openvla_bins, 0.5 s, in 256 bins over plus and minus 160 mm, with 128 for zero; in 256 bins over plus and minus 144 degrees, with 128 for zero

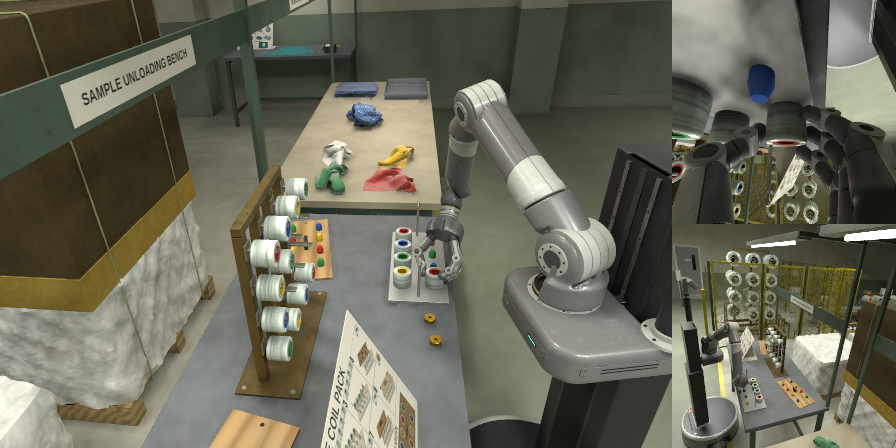R 295 145 1414, -28 94 -20, 88 17 -44, 49, tips 0 -34 175, 30 31 177, 0 38 179, -30 29 177. Base. Camera 902, -5 -87 -50

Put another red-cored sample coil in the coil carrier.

128 129 128 128 128 128 93 128 115 131 128 137 129 128 142 131 128 133 129 128 128 128
